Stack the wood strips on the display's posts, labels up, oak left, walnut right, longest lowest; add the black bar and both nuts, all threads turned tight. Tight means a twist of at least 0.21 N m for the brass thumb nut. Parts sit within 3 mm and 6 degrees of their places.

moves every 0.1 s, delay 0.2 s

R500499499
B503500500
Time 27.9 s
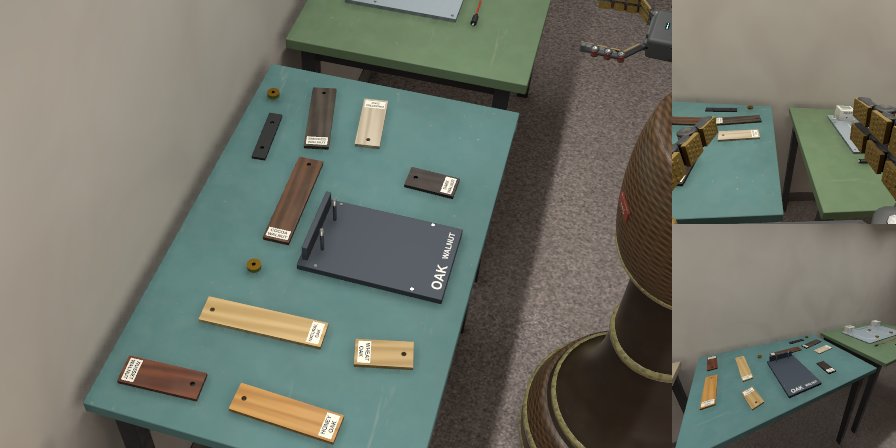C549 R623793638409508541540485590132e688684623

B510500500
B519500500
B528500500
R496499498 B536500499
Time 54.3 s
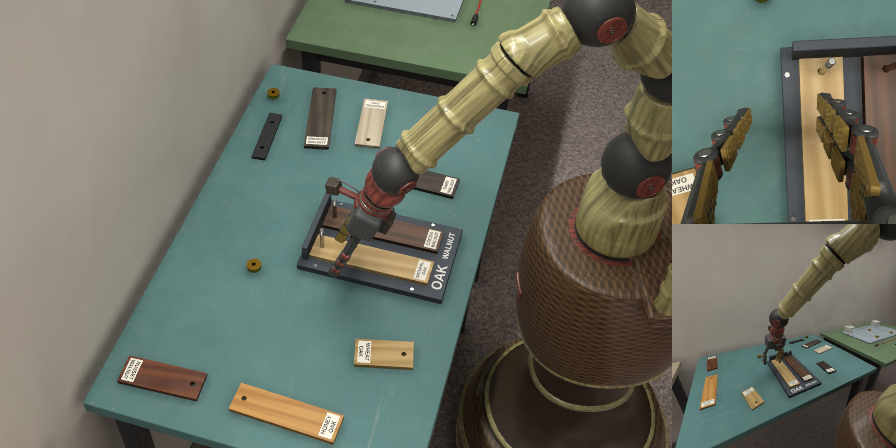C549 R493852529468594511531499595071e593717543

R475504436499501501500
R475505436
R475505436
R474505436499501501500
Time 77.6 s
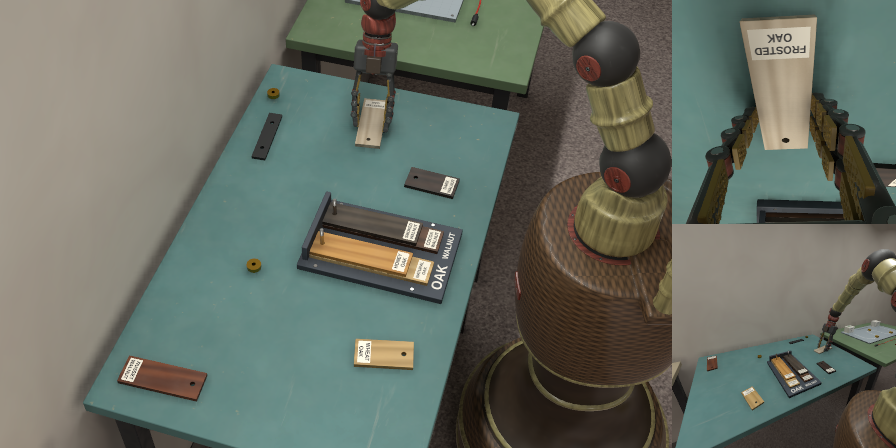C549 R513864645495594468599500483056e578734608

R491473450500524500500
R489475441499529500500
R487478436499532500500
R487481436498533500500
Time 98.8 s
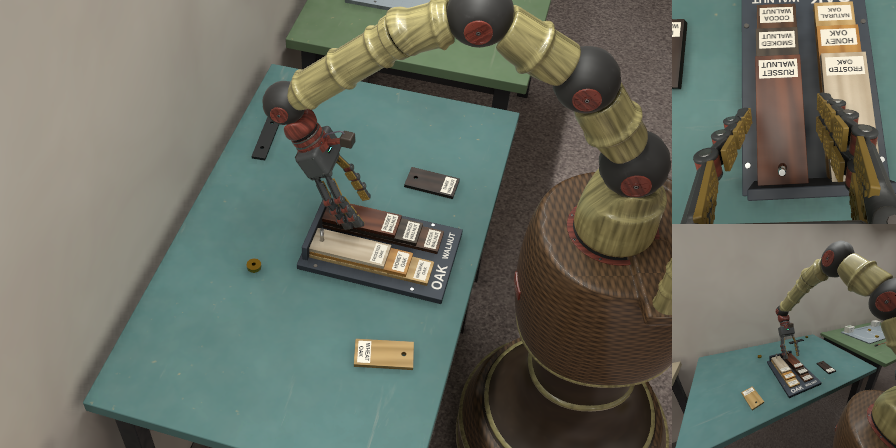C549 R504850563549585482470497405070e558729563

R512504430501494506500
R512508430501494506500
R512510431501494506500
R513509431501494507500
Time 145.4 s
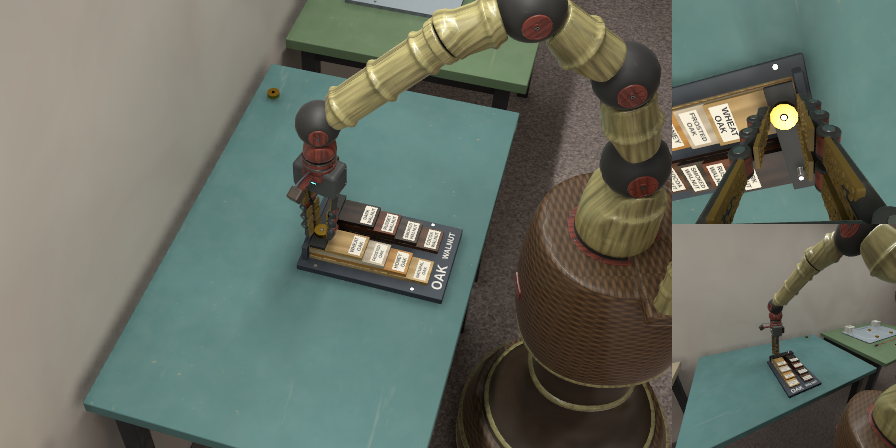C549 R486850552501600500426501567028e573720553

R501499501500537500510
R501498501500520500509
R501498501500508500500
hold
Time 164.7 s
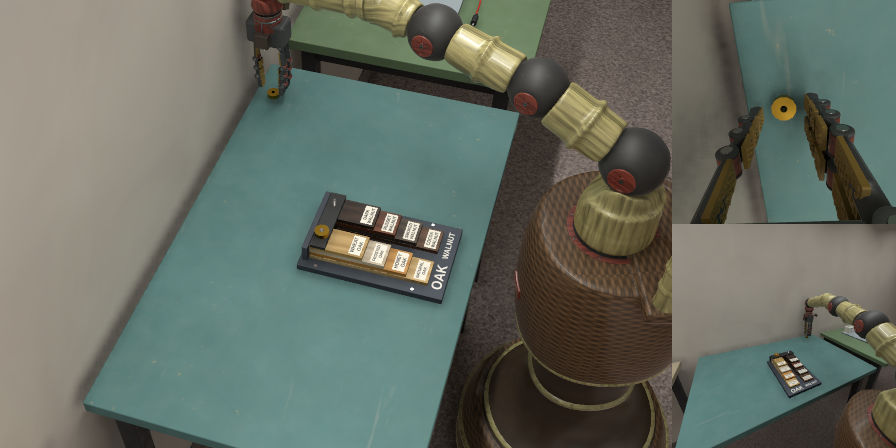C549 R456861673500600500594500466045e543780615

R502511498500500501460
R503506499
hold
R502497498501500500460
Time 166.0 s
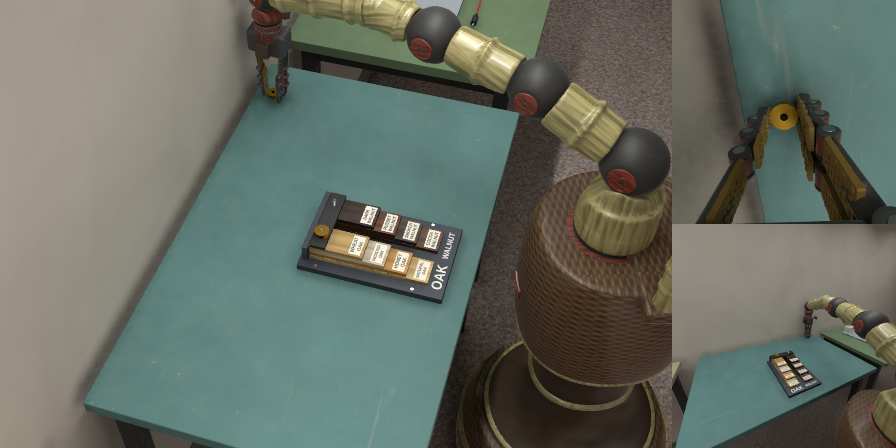C549 R456867673500600500594500465028e543781614

R511485475500490500500
R516484461500484500500
R519484452500480500500
R522484445500477500500
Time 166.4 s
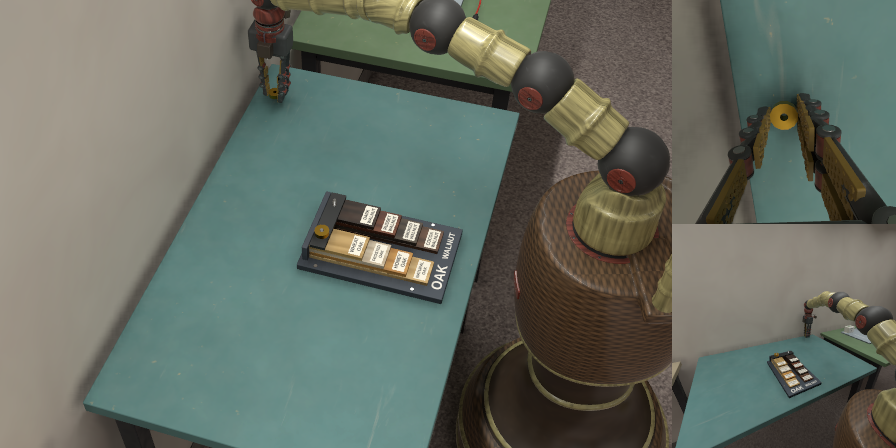C549 R458862666500600500597500474028e547765609

R523484442499475499500
R524485440499474499500
R524485440499473499500
R524485440499473499500
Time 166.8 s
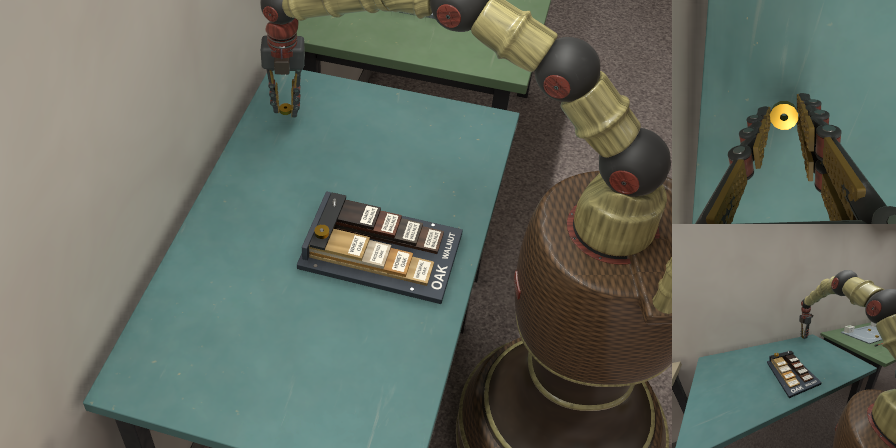C549 R466857643499600500600501508028e555744595

R523484439499474499500
R523485439499474499500
R523485439500473499500
R524485439499473499500
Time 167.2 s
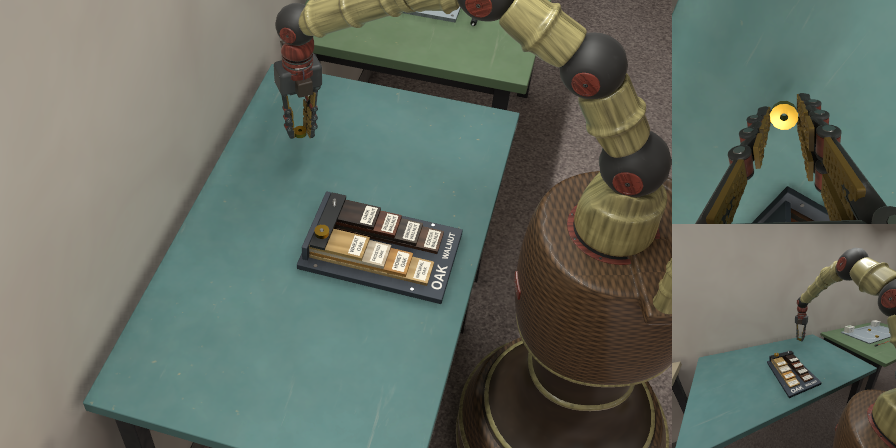C549 R476851619499600500589501545028e564730581

R523485439499474500500
R523486441499474499500
R522487443499475499500
R519490450499478499500
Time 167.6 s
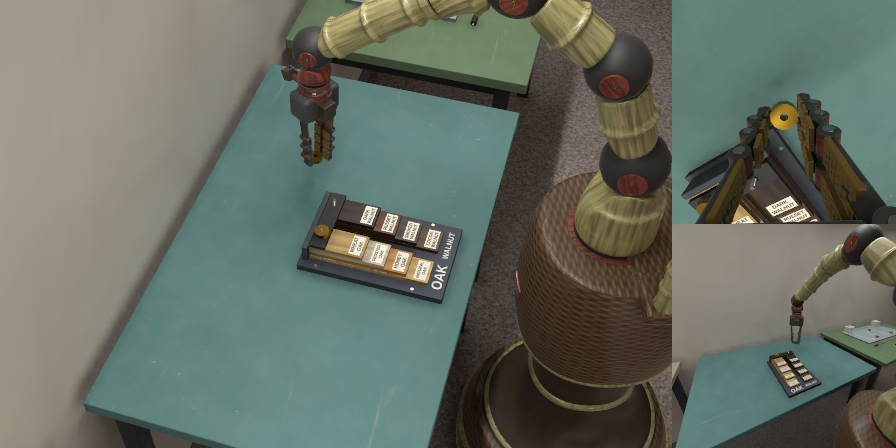C549 R485846593499600500566500575028e574720569

R515495459499482499500
R510499472499487499500
R506502484499493500500
R503502493499497500500
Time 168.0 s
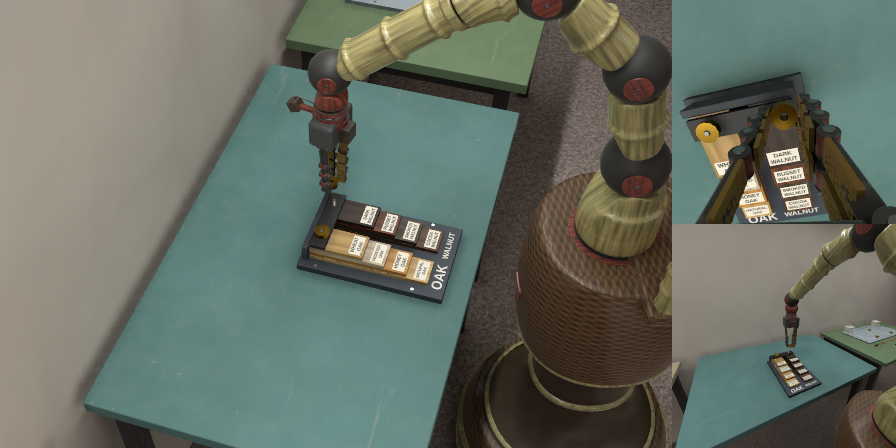C549 R492843574500600500541500591028e580716561

hold
hold
hold
hold
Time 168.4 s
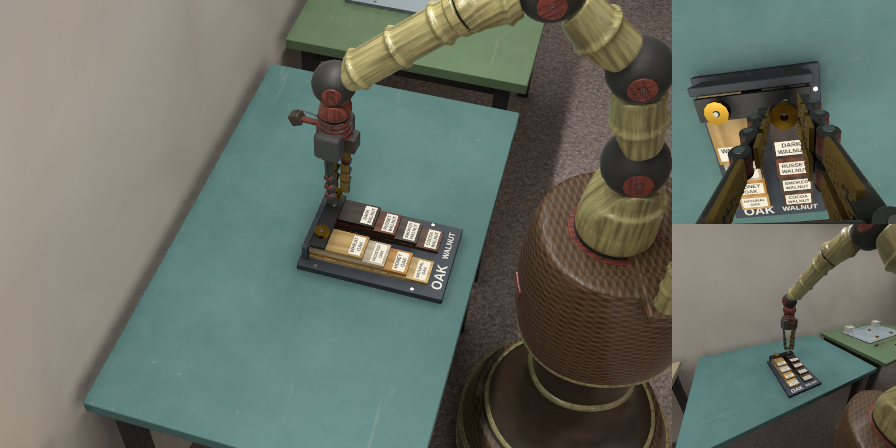C549 R493844571500600499537500593028e580716561

hold
R500498501
R500499503
R500499503
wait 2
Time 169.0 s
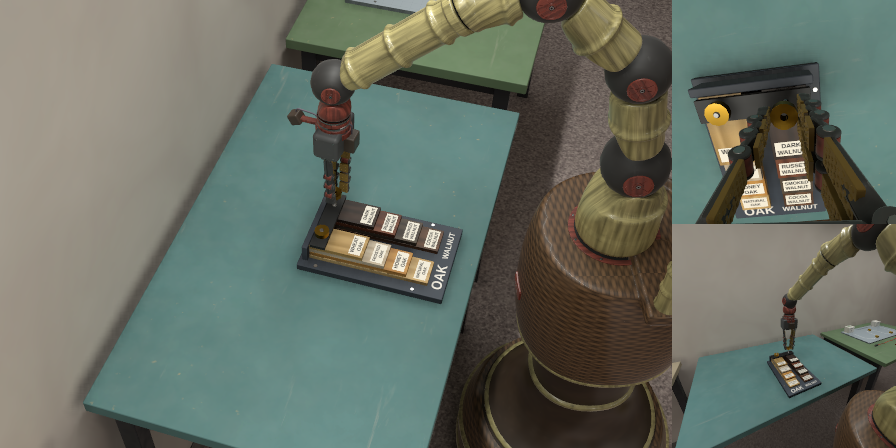C549 R492844572500600499537500593028e580716561

hold
R501501500
R501504500
R501506500
R501506500
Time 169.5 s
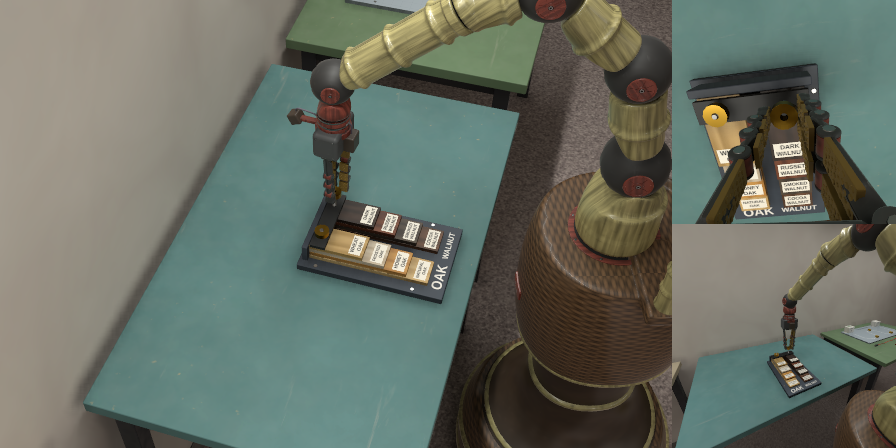C549 R492845572500600499537501593028e580717561

R502505500
R502504501
hold
hold
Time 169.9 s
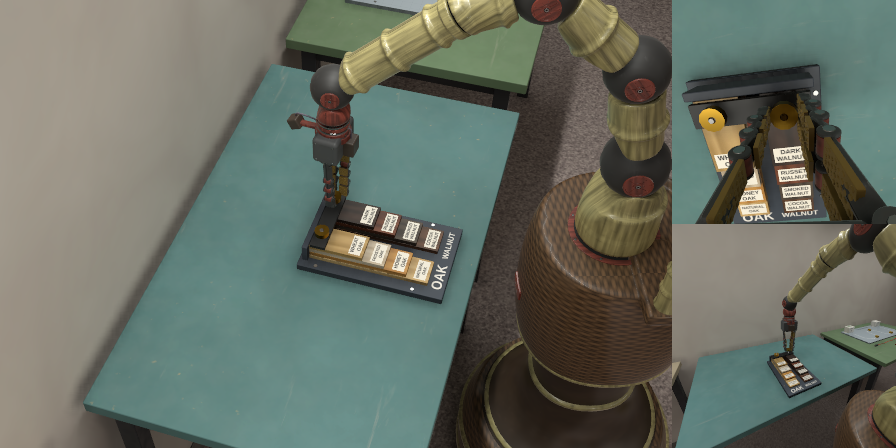C549 R492848572500600499537501593028e578718561

hold
R501500500
R501502500
R501503500
R500502500501502500500
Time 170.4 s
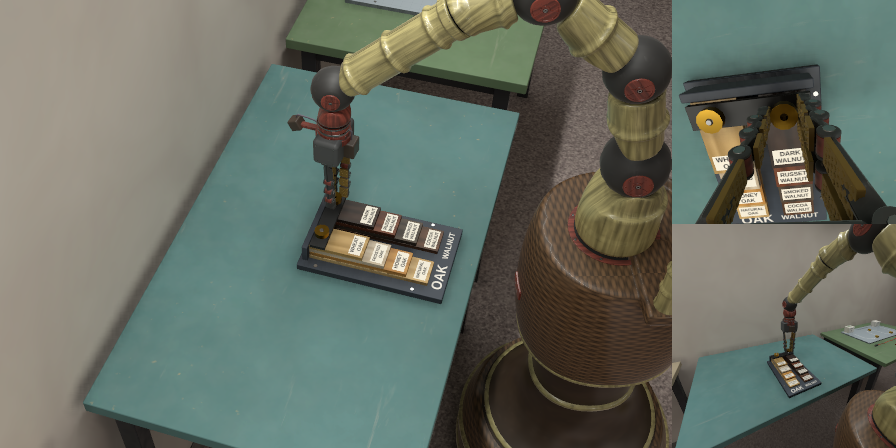C549 R492849572500600499537501593028e578718561

R501501501501512500500
R501499501500526500500
R501499501500543500500
R501499501500555500500
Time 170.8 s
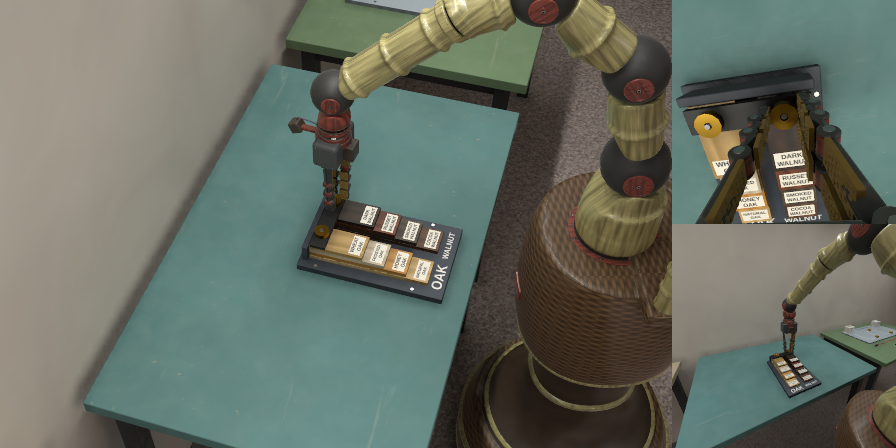C549 R492850572500600500548500588028e577718561

R501499501500560500500
R501499501500561500500
R501499501500562500500
R501499501500562500500
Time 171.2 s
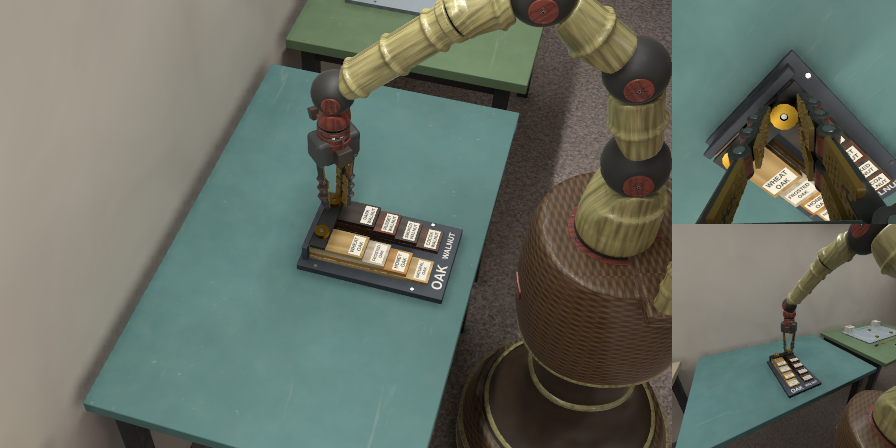C549 R492850572501600500595499530028e577718561

R501499501500562500500
R501499501500562500500
R501499501500562500500
R501499501500561500500
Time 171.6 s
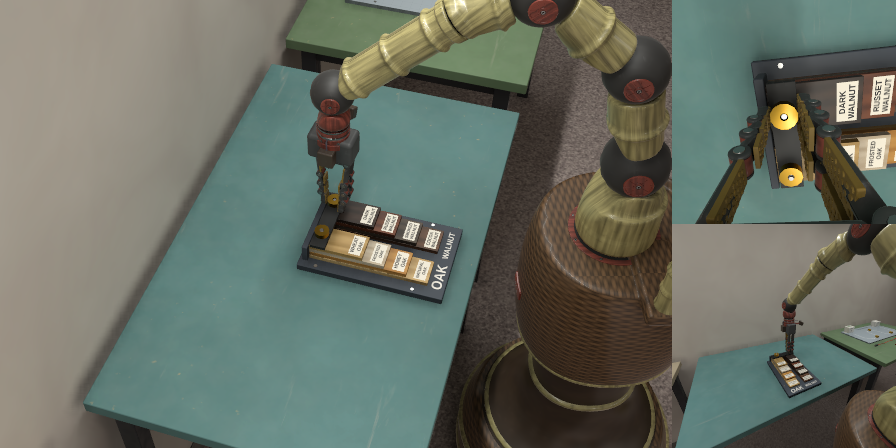C549 R492850572501600500583499445028e577719561

R501499501500561500500
R501499502500562500500
R501499501500562500500
R501499501500562500500
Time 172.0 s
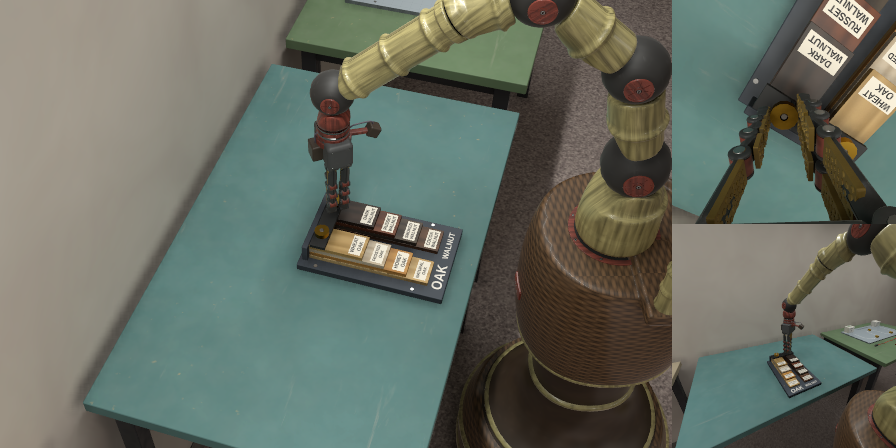C549 R492850572501600500511500401028e577719561

R501499501500561501500
R501499501500561501500
R501499501500562500500
R501499501500562500500
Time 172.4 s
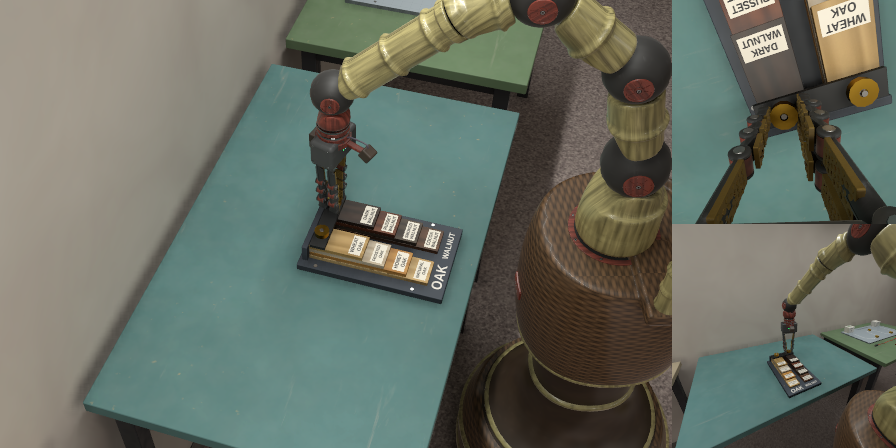C549 R492850572500600500430500429028e578719561

R501499501500562500500
R501499501500562500500
R501498501500562500500
R501498501500561500500
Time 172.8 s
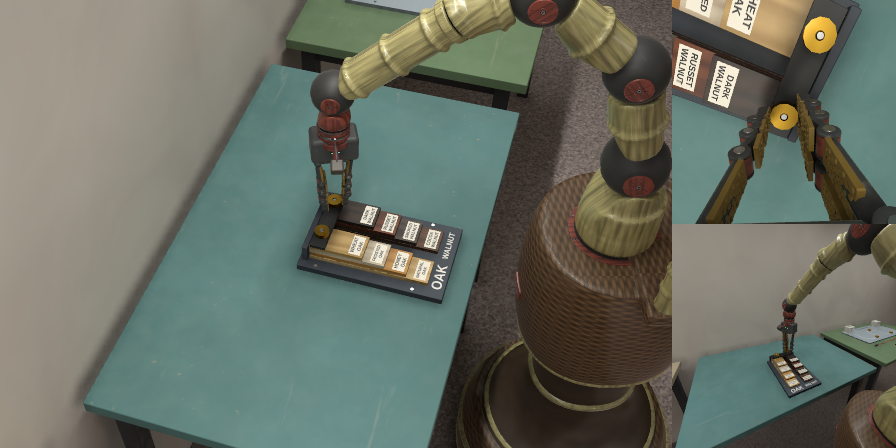C549 R492850572501600500400501509028e577719561

R501498501500561500500
R501498501500560500500
R501498501500550500500
R501498501500537500510
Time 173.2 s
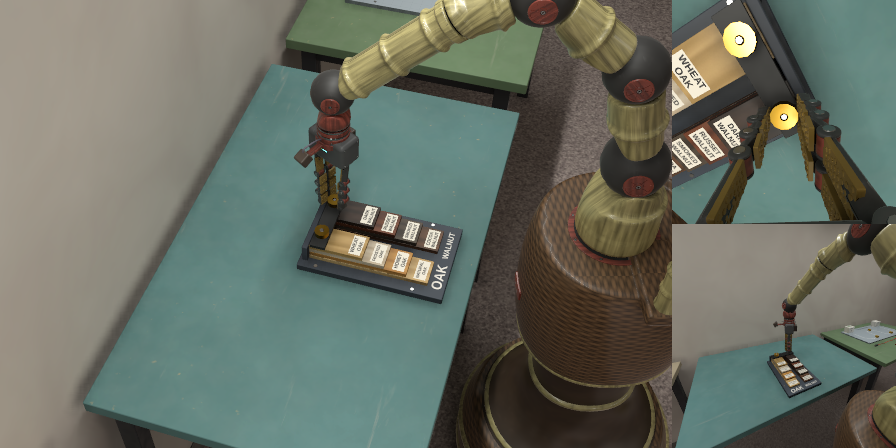C549 R492850572501600500443501583028e578719561

R501498501500521500509
hold
hold
hold
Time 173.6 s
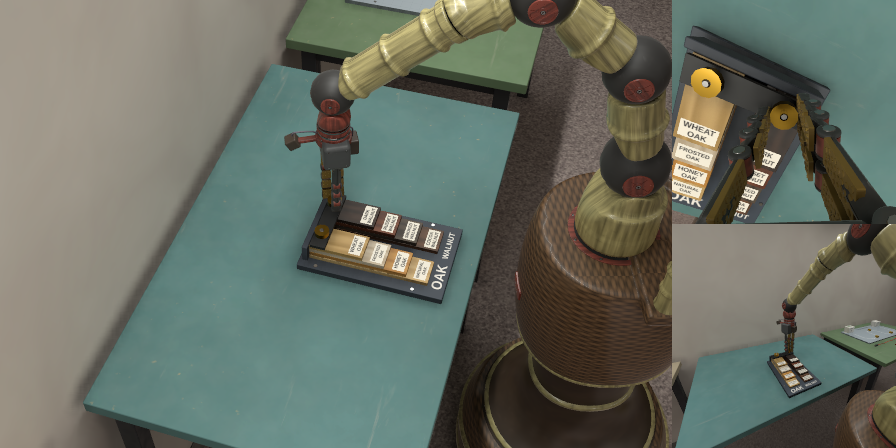C549 R492850572501600500486500599029e578719561

R501499500
R501499500500498500500
R501499500500487500500
R501498500500473500500
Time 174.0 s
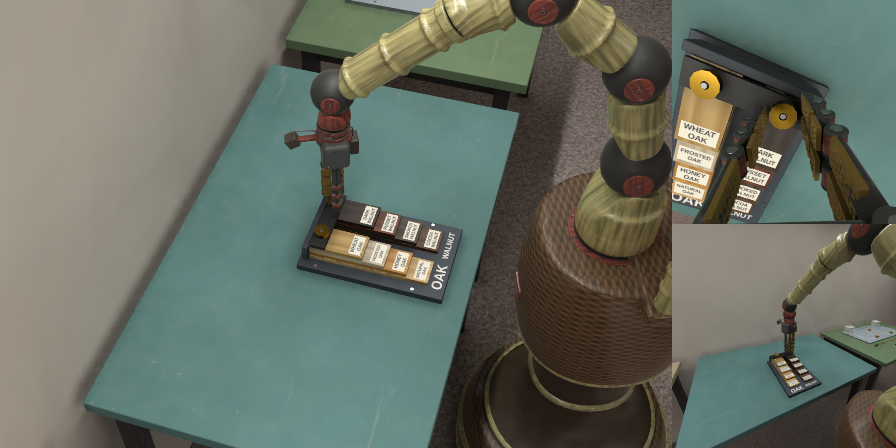C549 R492850572501600500485500599037e577719561

R501498500500457500500
R501498501500446500500
R501499501500440500500
R501499501500439500500
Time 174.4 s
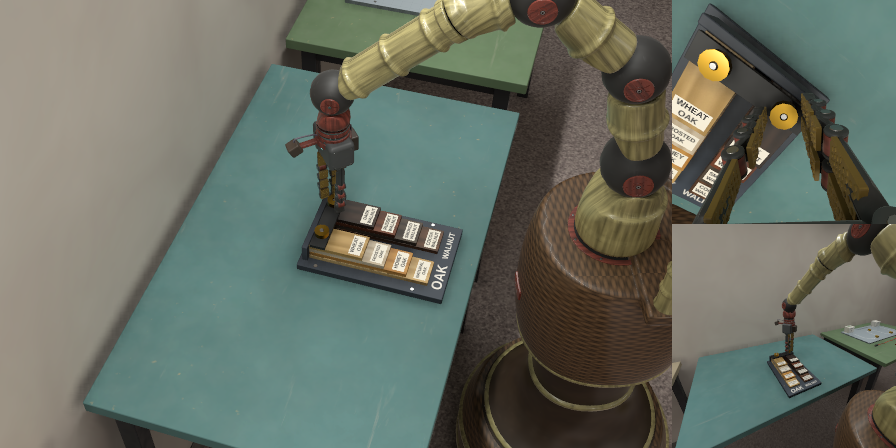C549 R492850572501600500443501582037e577719561

R501498501500438500500
R502498501500438500500
R502498501500439500500
R501499500500439500500
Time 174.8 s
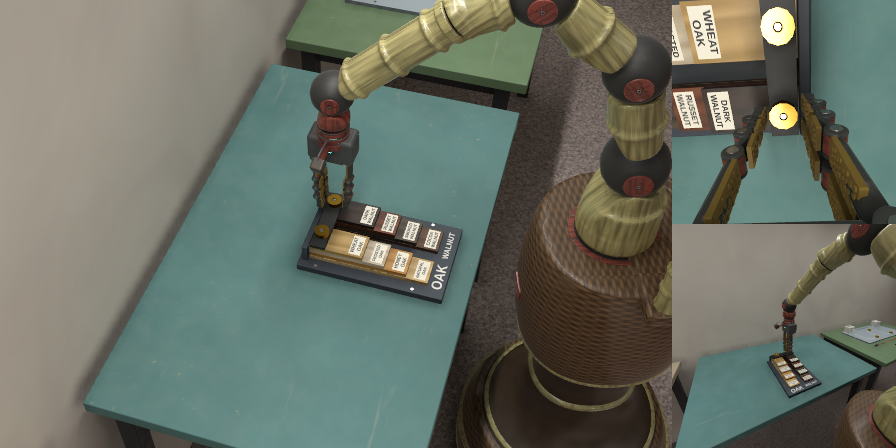C549 R492850572501600500400501509037e578719561

R500498500500438500500
R501499500500438500500
R501498501500439500500
R501498501500439500500
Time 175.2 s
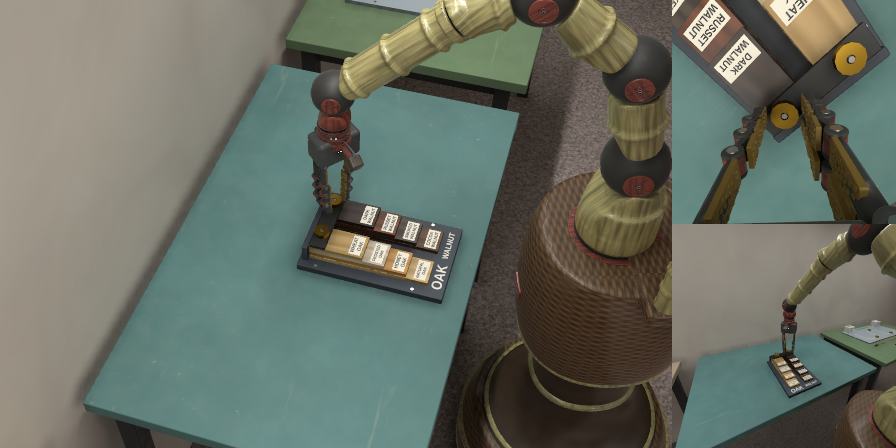C549 R492850572500600500430500429037e578719561

R500498501500438500500
R501499500500438500500
R501499500500438500500
R501498500500439500500
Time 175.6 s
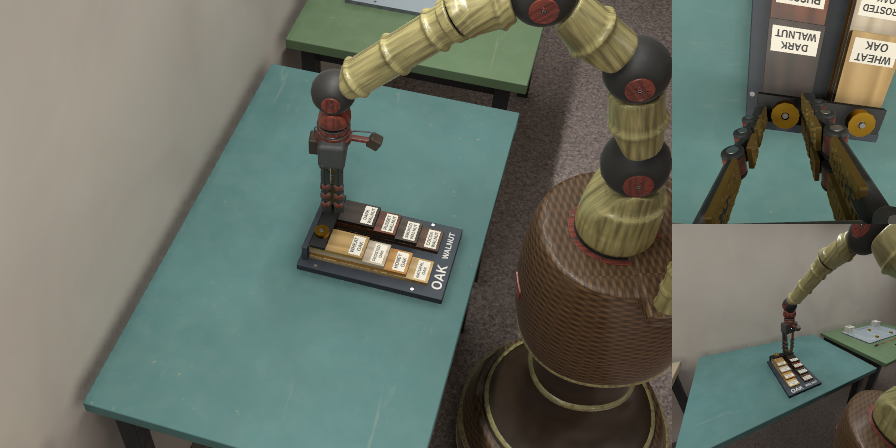C549 R492850572500600500510500401037e578719561

R501498500500439500500
R501498500500438500500
R501498500500438500500
R501498500500438500500
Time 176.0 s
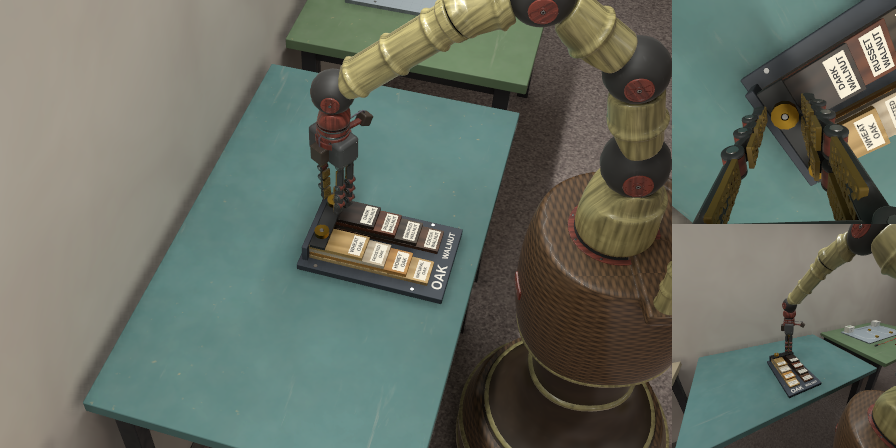C549 R492850572501600499583499445037e577719561

R501498500500439501500
R501499500500439501500
R501498501500439500500
R501499500500440500463
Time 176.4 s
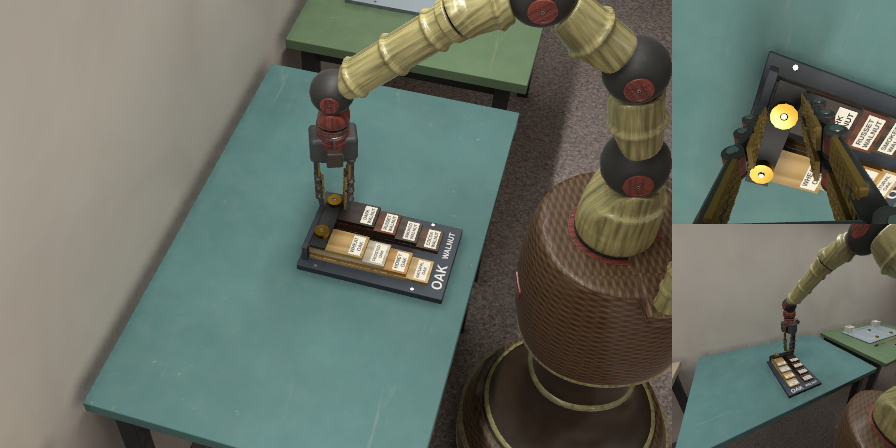C549 R492850572500600499596500529037e578719561

R501498500500450500500
R501499500500463501500
R501498501500480501500
R502498501500492500500
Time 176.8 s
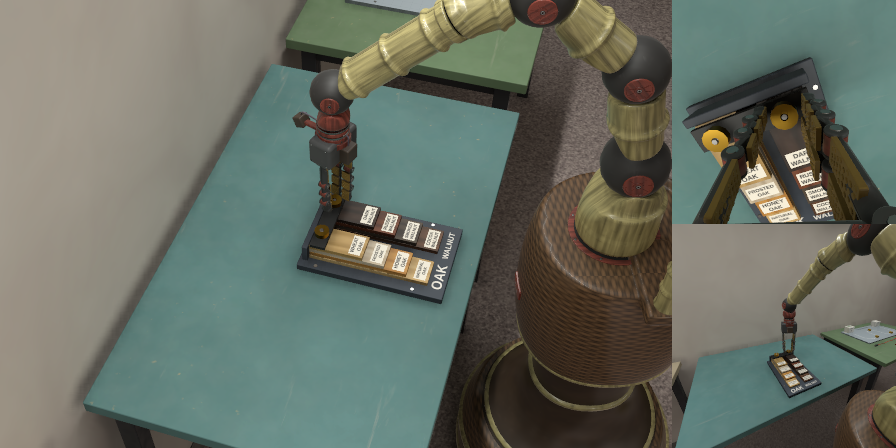C549 R492850572501600500548500588035e578719561

hold
hold
hold
hold
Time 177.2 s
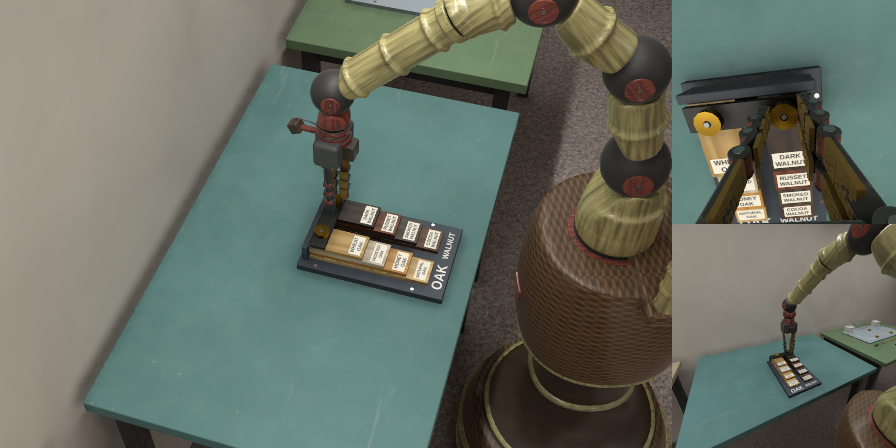C549 R492850572500600500537500593028e578719561

R501498500500513500500
R501498501500528500500
R501498501500544500500
R501498501500555500500
R501498501500560500500
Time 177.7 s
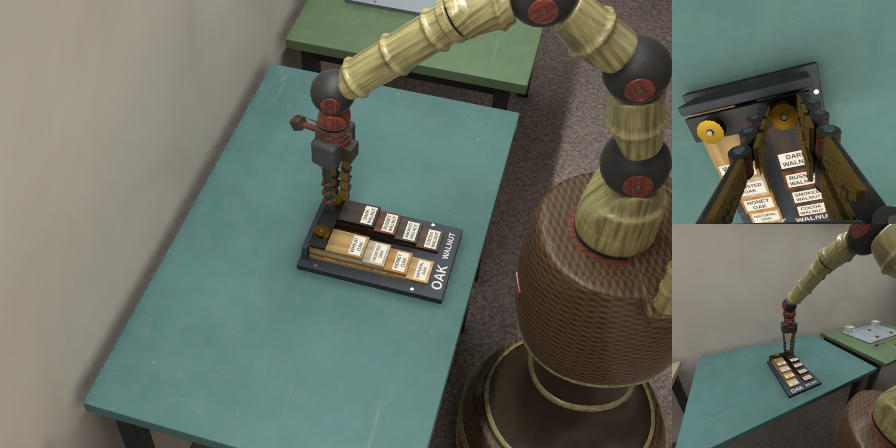C549 R492850572500600500559500580028e578719561

R501498501500561500500
R501498501500562500500
R501498501500562500500
R500498501500562500500
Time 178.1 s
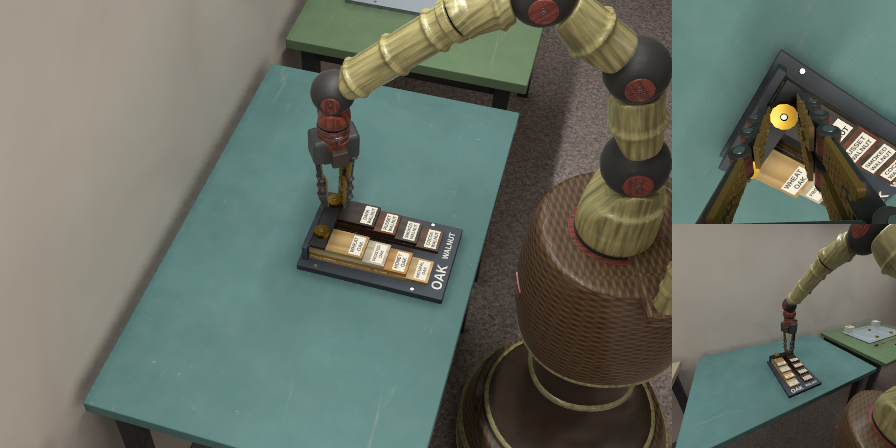C549 R492850572500600500600500508028e578719561

R500498501500561500500
R500498501500561500500
R500498501500562500500
R500498501500562501500
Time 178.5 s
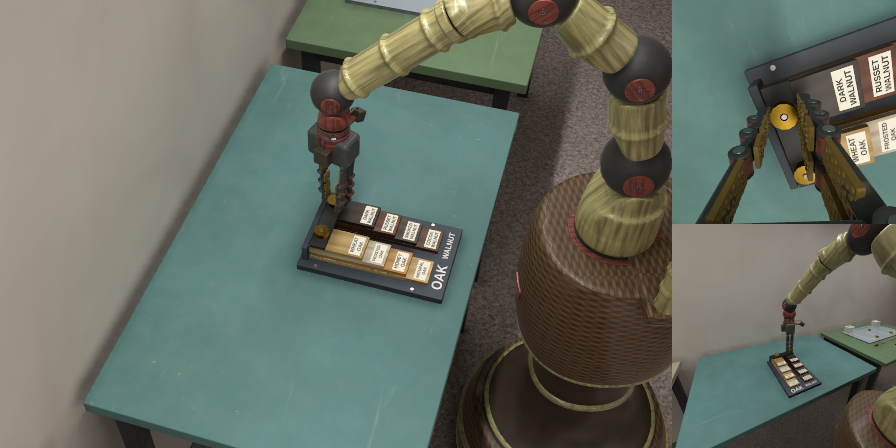C549 R492850572501600500570499428028e577719561

R500498501500562501500
R501498501500562501500
R501498501500562500500
R501498501500561500500
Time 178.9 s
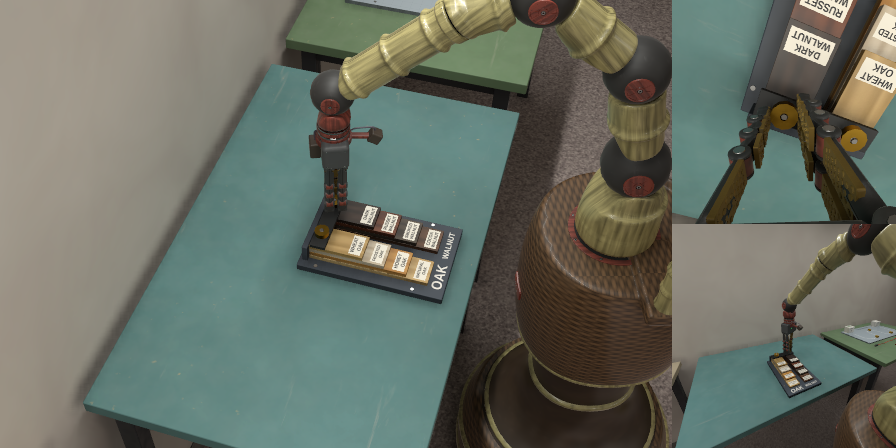C549 R493850572501600500488500401028e578719561

R501498502500561500500
R501498502500562501500
R501498501500562501500
R501498501500562500500
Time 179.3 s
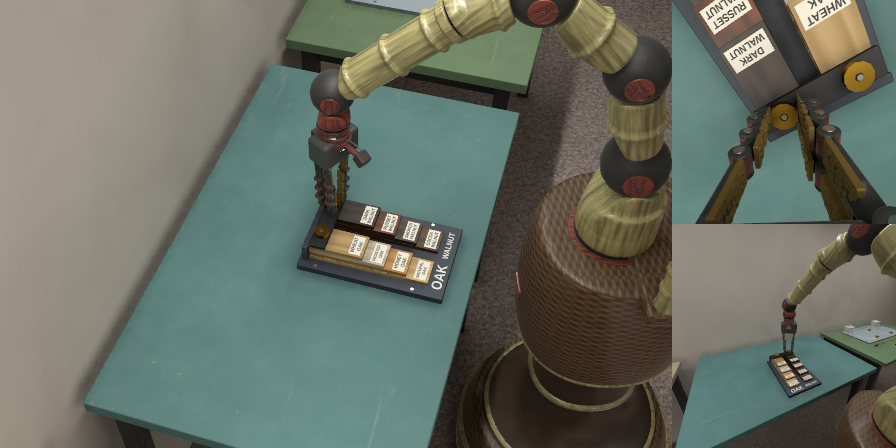C549 R492850572501600500416501446028e578719561

R501498501500562500500
R501498501500562500500
R501498501500561500500
R501498501500561500500
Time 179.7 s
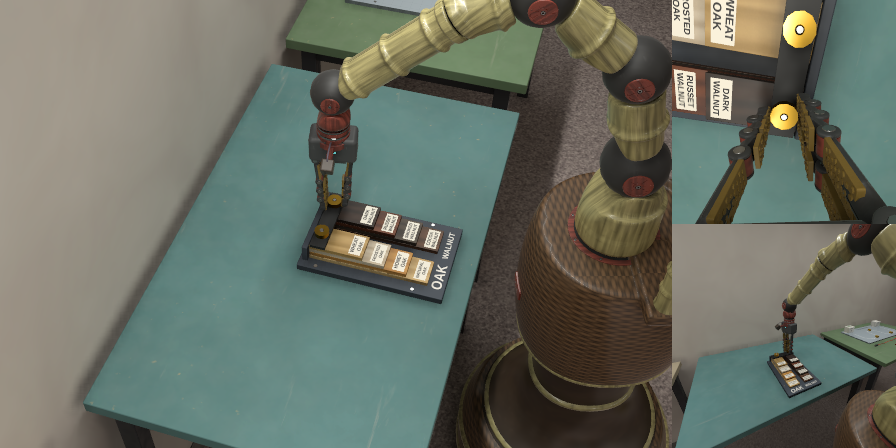C549 R492850571501600499405501531028e578719561

R501498501500560500500
R501498501500550500500
R501498501500537500510
R501498501500521500509
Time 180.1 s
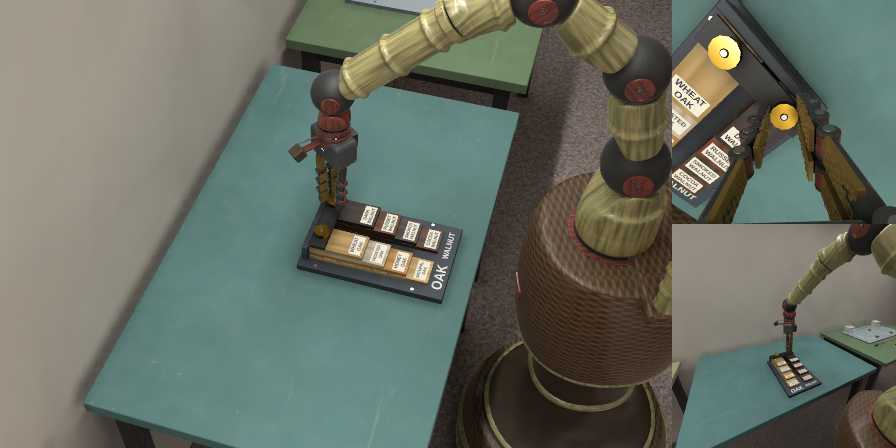C549 R492850572500600500461501592028e578719561

hold
hold
hold
hold
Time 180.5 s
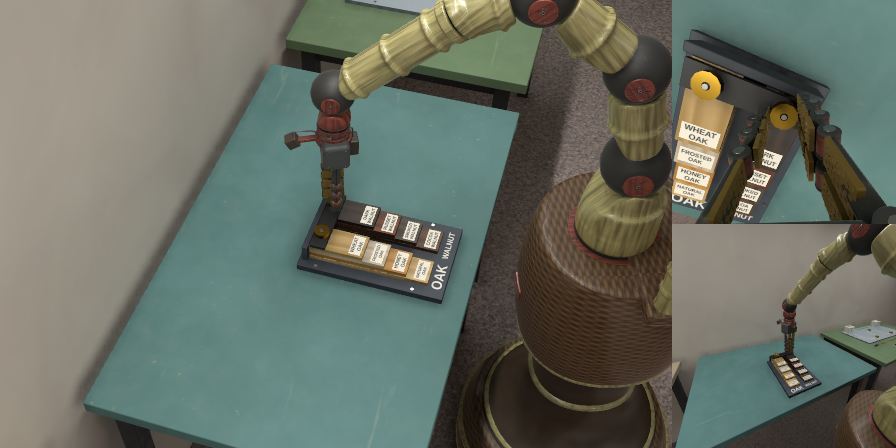C549 R492850572500600500486500599034e578719561

R501499500500498500500
R501499500500487500500
R502499500500473500500
R502499500500457500500
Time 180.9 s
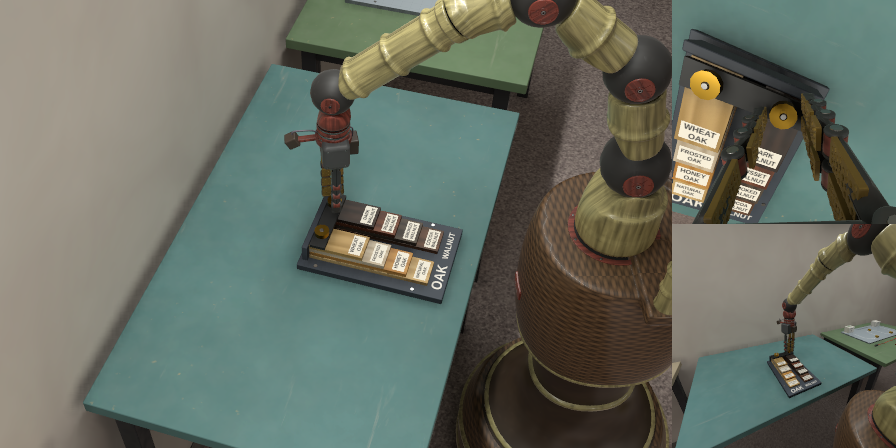C549 R492850572500600500483500599037e578719561

R501498501500446500500
R501498501500440500500
R501498501500439500500
R501499501500438500500
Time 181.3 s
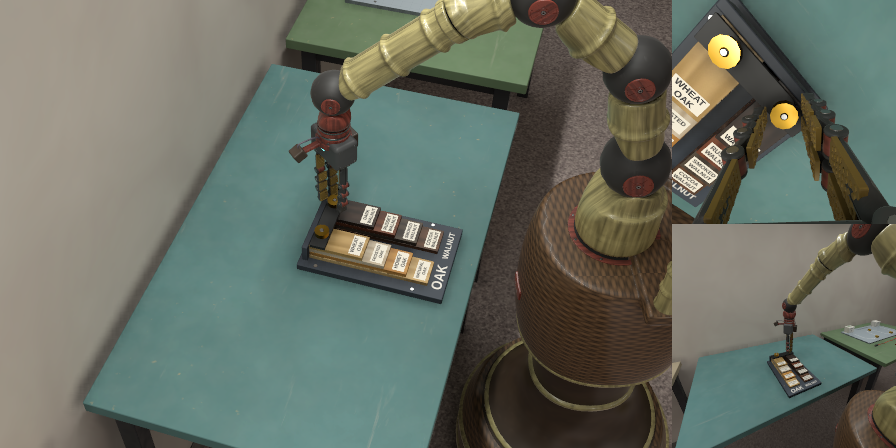C549 R492850572501600500427501569037e578719561

R501498501500438500500
R501499501500438500500
R501498500500439500500
R501499500500439500500
